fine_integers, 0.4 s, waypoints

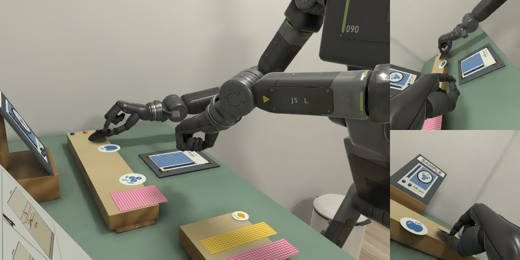R 566 -433 60, 76 -1 -65, 65 -11 75, 0, tips 15 38 123, 17 53 125, 7 44 69, -9 40 61, -21 39 55. L 460 -78 90, 3 -12 -99, -25 96 -12, 0, tips 33 -78 95, 29 -110 122, 5 -41 64, -10 -38 59, -22 -38 55. Base. Camera 810 545 402, -46 -83 -32, -88 47 4
56625,-43333,6036,18230,16166,8188,0,1546,3816,12344,1655,5320,12453,662,4370,6860,-939,4000,6129,-2066,3913,5473,46015,-7758,8975,-4022,30953,-1905,0,3303,-7846,9479,2879,-11035,12155,543,-4061,6424,-989,-3771,5868,-2174,-3760,5471,0,0,0

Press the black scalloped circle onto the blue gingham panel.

55465,-40191,10556,18114,16217,8263,0,1584,4200,12224,1713,4907,12257,665,4480,6473,-1038,4099,5854,-2053,4009,5325,46040,-7757,8966,-4020,30943,-1905,0,3303,-7840,9476,2874,-11030,12158,542,-4063,6415,-994,-3775,5862,-2146,-3766,5458,0,-11,-1
